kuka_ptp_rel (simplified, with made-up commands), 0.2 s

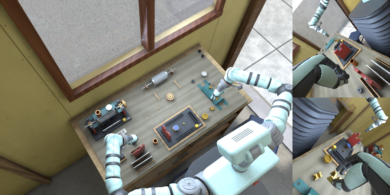R joints 40 77 -42 103 136 -78 -47, 411 -288 133, 0 0 -100, -3 100 0, 19, tips 13 25 104, 20 56 105, 6 56 104. L joints 64 83 -65 97 150 -77 -53, 442 301 185, 0 0 -100, 3 100 0, 0, tips 12 -36 104, 20 -40 105, 5 -43 105. Torso joints 278. Base. Camera 45 435 1609, 37 -22 -90, -55 -83 -3

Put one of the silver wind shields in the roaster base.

R: PTP_REL {A1 0.01, A2 0.06, A3 0.03, A4 0.06, A5 0.03, A6 0.00, A7 0.04}
L: PTP_REL {A1 -0.45, A2 0.37, A3 0.12, A4 0.87, A5 0.09, A6 -0.13, A7 -0.60}
